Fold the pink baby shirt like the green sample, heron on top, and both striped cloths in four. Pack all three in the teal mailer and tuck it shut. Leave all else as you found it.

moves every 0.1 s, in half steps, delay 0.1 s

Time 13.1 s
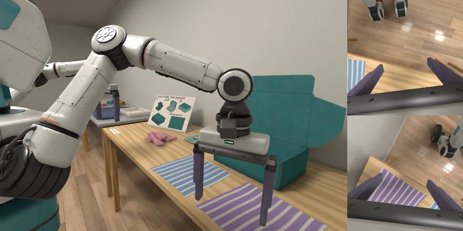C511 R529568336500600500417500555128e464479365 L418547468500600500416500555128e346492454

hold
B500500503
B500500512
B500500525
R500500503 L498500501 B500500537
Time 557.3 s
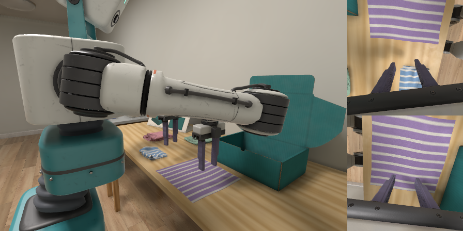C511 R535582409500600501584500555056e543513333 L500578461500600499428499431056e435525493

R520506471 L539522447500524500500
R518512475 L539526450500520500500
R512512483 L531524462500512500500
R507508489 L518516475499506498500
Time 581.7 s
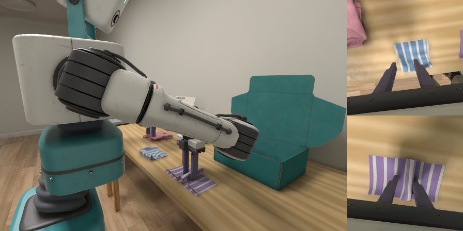C511 R517598420500600500554500416041e535530347 L469574487499600500555500416051e396512503

R500506497498500501490
hold
R500508500500500500503
hold
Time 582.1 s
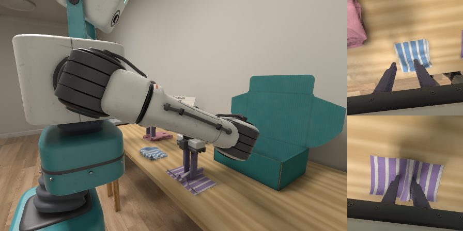C511 R517598420500600500554500416032e535530347 L469574487499600500555500416051e396512503

R500506500500500500494
hold
hold
R499506498500500500490
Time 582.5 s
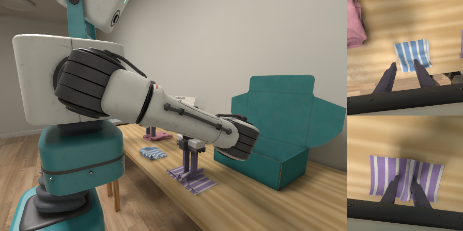C511 R517598420500600500555500416031e535530347 L469574487499600500555500416051e396512503

hold
R499508498498500501503
R499508498498500501494
R499506498
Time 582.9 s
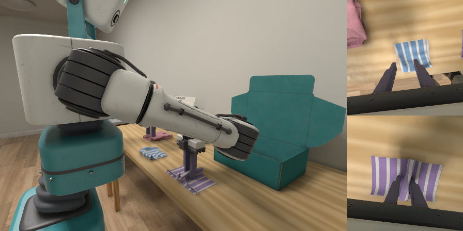C511 R517598420500600500554500416025e535530347 L469574487499600500555500416051e396512503

hold
R500506497500500500490
hold
hold
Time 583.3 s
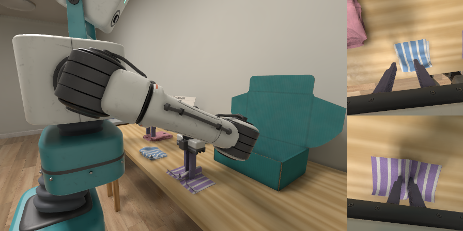C511 R517598420500600500555500416018e535530347 L469574487499600500555500416051e396512503

R500506500498500501494
hold
hold
hold
R499506498500500500495
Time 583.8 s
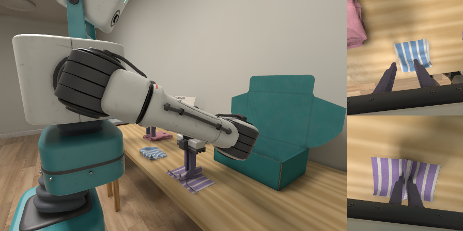C511 R517598420500600500555500416013e535530347 L469574487499600500555500416051e396512503

hold
hold
R500504497
hold
R500506500
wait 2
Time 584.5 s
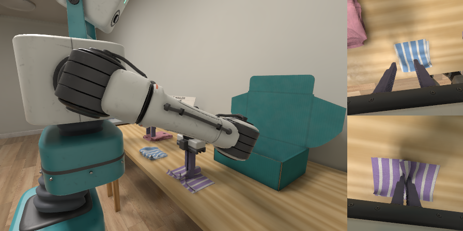C511 R517598420500600500555500416007e535530347 L469574487499600500555500416051e396512503

hold
R499504498
hold
hold
hold
hold
R500506500
hold
hold
hold
R499504498
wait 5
R499506498
hold
hold
hold
hold
R499504498
hold
hold
hold
R500506500
hold
hold
R499504498
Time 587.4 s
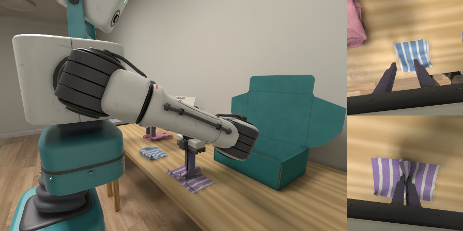C511 R517598420500600500555500416006e535530347 L469574487499600500555500416051e396512503

hold
hold
R500506500
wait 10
R499504498
hold
R500506500
hold
hold
hold
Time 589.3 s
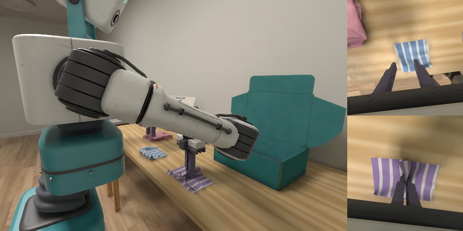C511 R517598420500600500555500416006e535530347 L469574487499600500555500416051e396512503

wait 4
R500492500
R502480499
R502470499500500500495
R500464500
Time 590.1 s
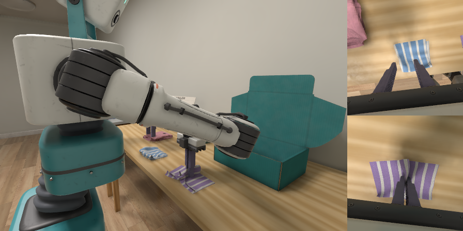C511 R517594420500600500555500416005e535529347 L469574487499600500555500416051e396513503

R500466500
R500474500
R501484502
hold
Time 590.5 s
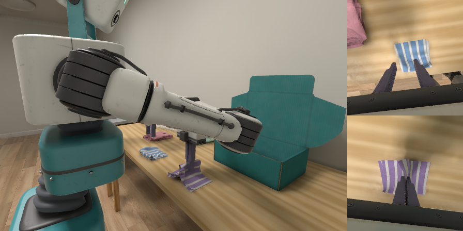C511 R517589420500600500555500416003e536526347 L469574487499600500555500416051e396512503

hold
hold
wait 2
R500490500502500499500 L498508501
R500476500 L497520503499498498500
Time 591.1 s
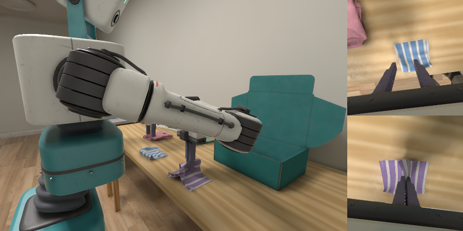C511 R517588420500600500555500416003e537526347 L469574488499600500554500416051e396513503

R503460500503500500500 L493532504497496497500
R503450500504500502500 L491542505496496495494
R506448501505500503500 L491544505495496497500
R507450499508500506500 L492542506496496498500
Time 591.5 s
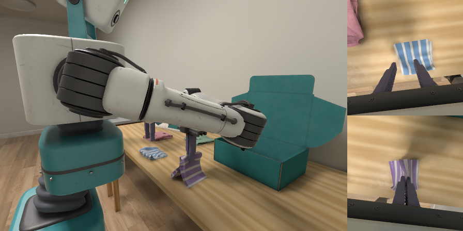C511 R518579420499600503555503416003e538523346 L468581488501600498557497418051e393513502

R513454500516500513500 L495538507499496498500
R517460499521500516500 L497532505499498498500
R517470496520500515500 L497524503499498498500
R513480497516500510500 L497514503
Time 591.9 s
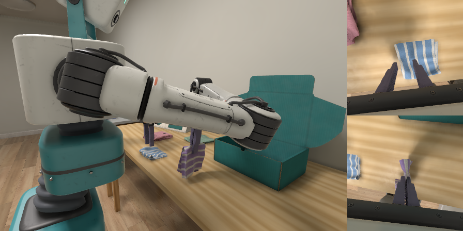C511 R521569419489598517553520418003e541521336 L466590490503600496559495419045e390515502

L497506503
L498502501
hold
hold
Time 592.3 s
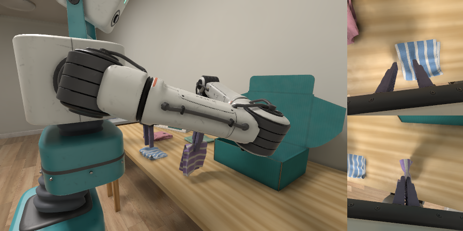C511 R522568419487597520553524419003e541521334 L466591490503600496559495419045e390515502

hold
hold
hold
hold
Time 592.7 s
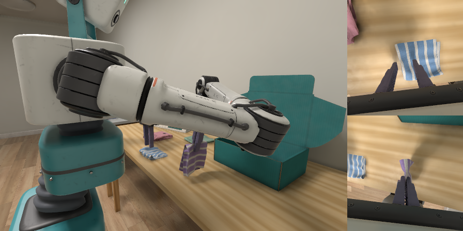C511 R522568419487597520553524419003e541521334 L466591490503600496559495419045e390515502

hold
hold
hold
hold
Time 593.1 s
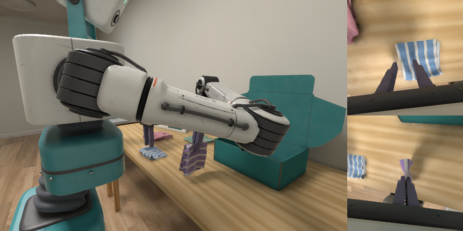C511 R522568419487597520553524419003e541521334 L466591490503600496559495419045e390515502

hold
hold
hold
hold
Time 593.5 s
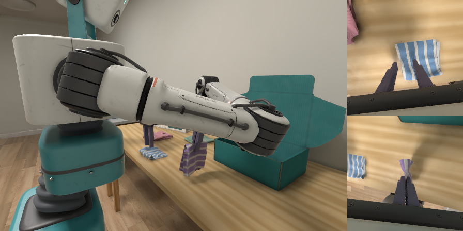C511 R522568419487597520553524419003e541521334 L466591490503600496559495419045e390515502

L502510499
L505518496500498500506
L505520496
L503518497500498500500
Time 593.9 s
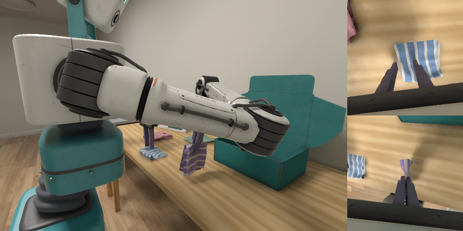C511 R522568419487597520553524419003e541521334 L467594489503600496560495420045e391517501

L503512497
hold
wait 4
L500502500
L500504500
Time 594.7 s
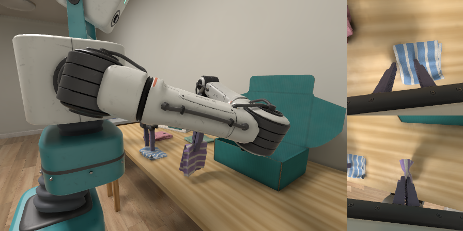C511 R522568419487597520553524419003e541521334 L467595489503600496560495420051e391517501

L500506500
L498510501
L498512501
L500510500
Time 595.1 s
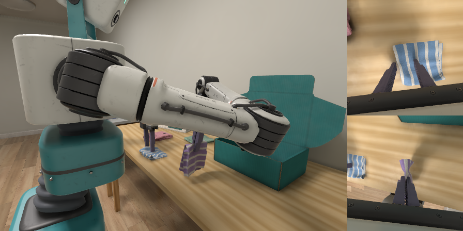C511 R522568419487597520553524419003e541521334 L467597489503600495560495420051e391518501

L500510500
L500510500
L500500500
hold
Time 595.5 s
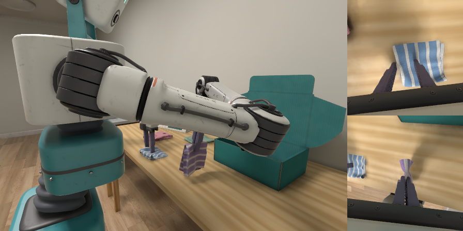C511 R522567419488597520553524419003e541521334 L467598489503600496560495420050e392518501

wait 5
L500502500
hold
L500504500
L500504500500500500494
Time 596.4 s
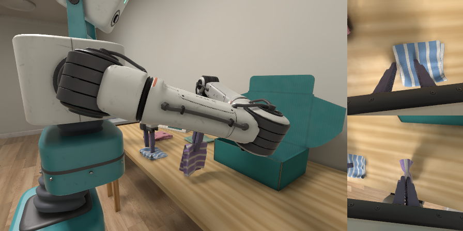C511 R522568419487597520553524419003e541521334 L467598489503600496560495420050e392518501

hold
hold
hold
L502504499499500498492
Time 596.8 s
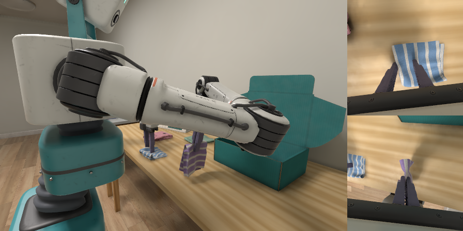C511 R522568419487597520553524419003e541521334 L467598489503600496560495420045e392518501

hold
L500504497500500500494
hold
L500504500498500501495
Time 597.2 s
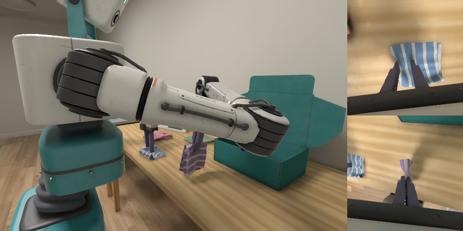C511 R522568419487597520553524419003e541521334 L467598489503600496560495420031e392518501

hold
L498504501500500500493
hold
L498506501501500502494
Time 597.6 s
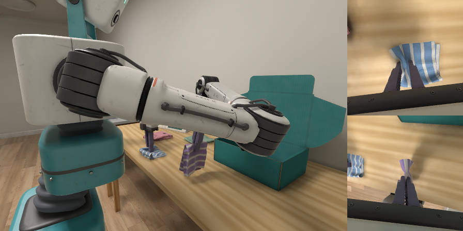C511 R522568419487597520553524419003e541521334 L467598489503600495560494420021e392518501

hold
L496506501500500500494
hold
L496506501500500503495
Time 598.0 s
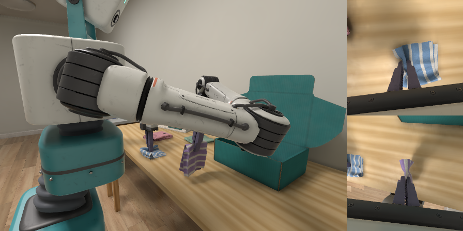C511 R522568419487597520553524419003e541521334 L467598489504600495560494420011e391518501

hold
hold
hold
L498506501
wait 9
L498504501
hold
L498506501
hold
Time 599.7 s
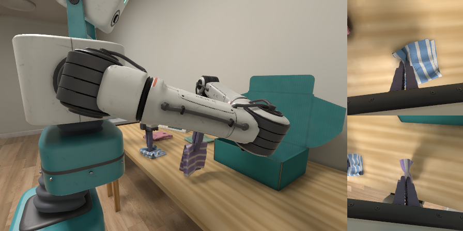C511 R522568419487597520553524419003e541521334 L467598489503600495560495420005e392518501

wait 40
L500496500
L500492497
L505482496502502499500
L506470495502504499500
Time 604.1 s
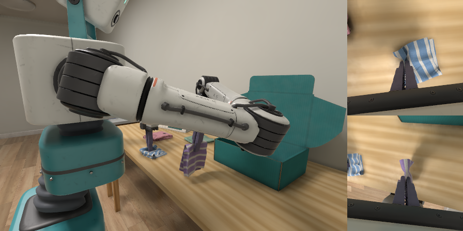C511 R522568419487597520553524419003e541521334 L467596489503600496560495420004e392518501

L506466492
L506466492500502500500
L508468491497502500500
L510468490
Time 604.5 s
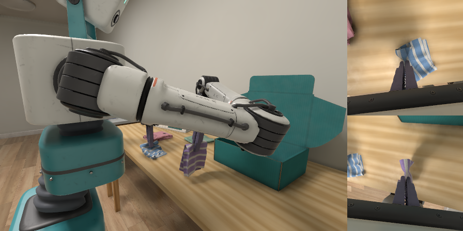C511 R522568419487597520553524419003e541521334 L469589487503600496558495419003e392517502

L506476492499502498500
L506486495
L503494497
L502498499498500501500
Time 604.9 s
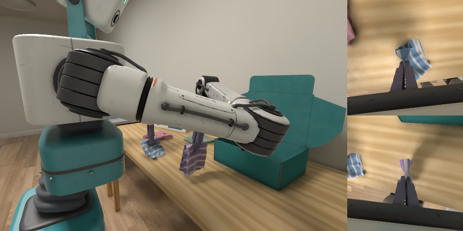C511 R522568419487597520553524419003e541521334 L470585486504600495557494418003e393516502

hold
hold
R503492500 L500494497
R504480502503500500500 L503488495
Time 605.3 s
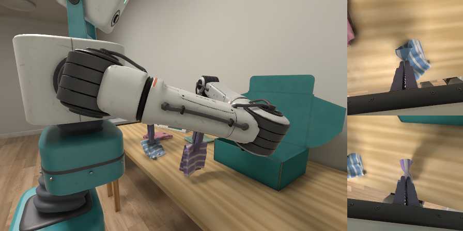C511 R522567419487597520553524419003e541521334 L470584485503600494557493418003e394516502

R508462504506500501500 L510476490499502498500
R512448505506500501500 L515464487497502497500
R518444509506500501500 L517458489497502497500
R520446515507500502500 L518458490496502498500
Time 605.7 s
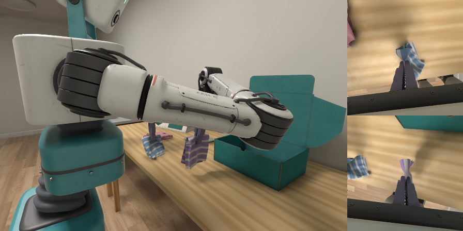C511 R525557420487596524553527420003e542517334 L473577483505600493556491418003e396515503

R521450516507500502500 L520458496495502497500
R524452519507500499500 L520458499495502497500
R529454523507500499500 L523456502493502495500
R532456526507502499500 L522458505493502495500
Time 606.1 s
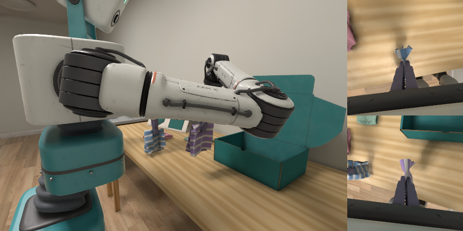C511 R531546425487595529553532421003e543512336 L478567482508599488555486417003e399513503

R525470521506502501500 L518468506495502497500
R514482514504500499500 L513480503496500498500
R508492506 L506490501499500498500
hold
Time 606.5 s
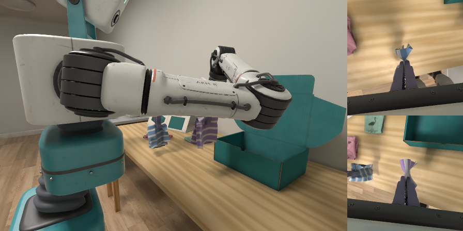C511 R534541428487594532553534422003e543509338 L481562483510598485554483417003e401512503

hold
hold
hold
B504500500
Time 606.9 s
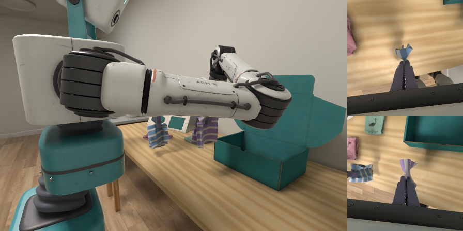C511 R535541428487594532553534422003e543509338 L481562483510598486553483417003e401512503

B515500500
B530500500
B542500500
R503504503500500503500 B545500499
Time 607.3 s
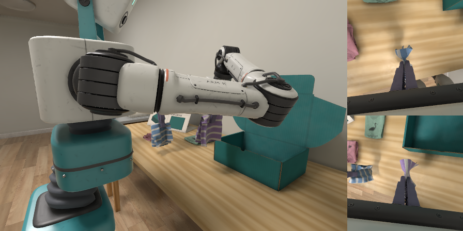C511 R544541434488594532553534422003e553509344 L490562489510598486554483417003e411512509

B539500499
B526500500
hold
hold
